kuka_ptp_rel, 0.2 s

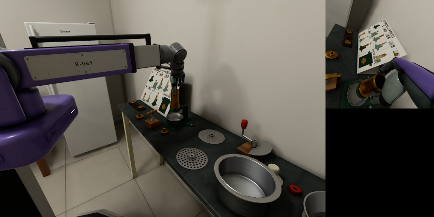R joints -19 91 85 30 -70 -59, 603 296 206, 1 -2 -100, 29 96 -1, 51, tips 15 14 122, 24 80 123, 6 80 123, -9 32 78, -18 32 70. Torso joints 698. Base. Camera 395 -457 447, 17 90 -40, 98 -20 -3

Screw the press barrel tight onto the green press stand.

PTP_REL {A1 0.88, A2 -0.09, A3 40.9, A4 4.06, A5 -12.70, A6 -19.21}
